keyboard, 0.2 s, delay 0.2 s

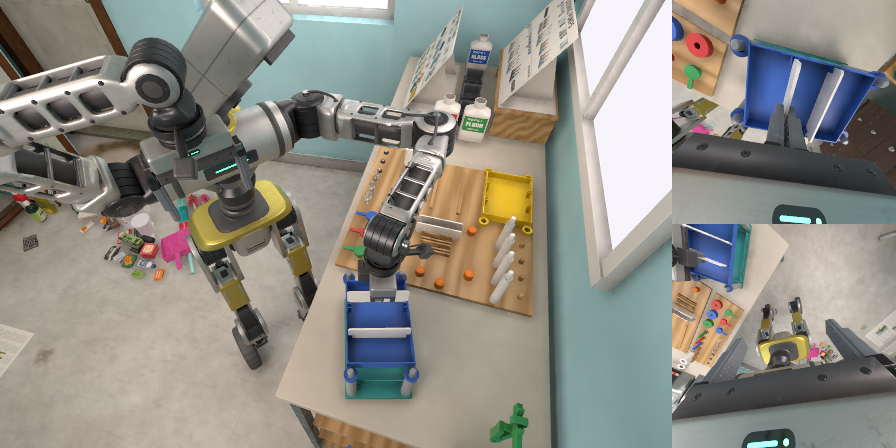R -216 430 402, 0 100 0, -85 0 -52, 110. L 62 718 374, 0 100 0, -1 0 -100, 3. Base. Camera 929, -3 78 62, 100 4 0

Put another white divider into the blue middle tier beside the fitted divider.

L> x3
